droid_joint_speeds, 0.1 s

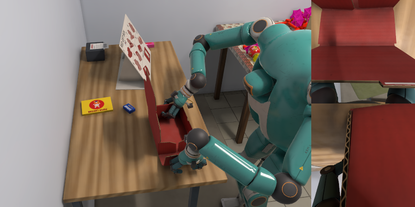R joints 59 51 -67 119 18 -77 -6, 508 -139 24, 68 3 -73, -2 100 2, 5, tips 0 -11 128, 12 10 129, -12 11 130. L joints 43 42 -23 101 63 -97 42, 466 196 21, 4 -26 -96, -100 -1 -4, 38, tips 0 28 130, 12 -27 131, -12 -27 131. Torso joints 466. Base. Camera 674 890 915, -10 -78 -62, -99 13 0

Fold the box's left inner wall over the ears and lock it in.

[0.00, 0.00, 0.00, 0.00, 0.00, 0.01, 0.00, 1.00, 0.000, 0.000, 0.000, 0.000, 0.000, 0.000, 0.000, 0.000, 0.000, -0.05, 0.01, 0.16, 0.09, 0.21, 0.16, -0.31, 0.70, 0.000, 0.000, 0.000, 0.000, 0.000, 0.000, 0.000, 0.000, 0.000, 0.000, 0.000, 0.000, 0.00]
